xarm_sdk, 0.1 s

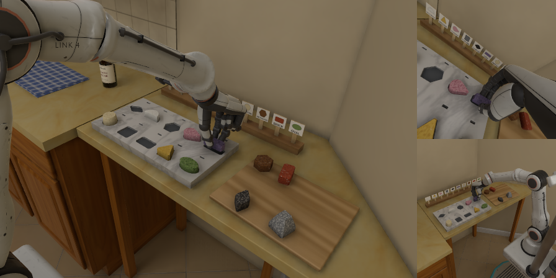R 691 21 62, 0 0 -100, 100 -4 0, 18, tips 21 45 177, 34 84 178, 9 86 178, -14 60 80, -31 60 72. Base. Camera 56 -392 604, 67 46 -58, 59 -81 4
arm.set_servo_cartesian([690.8, 21.4, 61.6, -179.9, 0.1, 87.7])
arm.set_gripper_position(115)
arm.move_thumb(21.4, 45.3, 176.7)
arm.move_index(33.9, 84.3, 178.4)
arm.move_middle(9.2, 85.8, 177.7)
arm.move_ring(-14.1, 60.2, 79.7)
arm.move_little(-31.3, 59.8, 71.9)
base.move(0.0, 0.0, 0.0)

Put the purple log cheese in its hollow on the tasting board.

arm.set_servo_cartesian([691.5, 21.7, 56.6, -180.3, 0.0, 86.2])
arm.set_gripper_position(23)
arm.move_thumb(23.2, 55.3, 174.4)
arm.move_index(32.7, 77.6, 176.4)
arm.move_middle(8.7, 81.8, 176.2)
arm.move_ring(-14.3, 60.6, 79.6)
arm.move_little(-30.7, 59.8, 71.7)
base.move(-0.1, 0.1, 0.0)
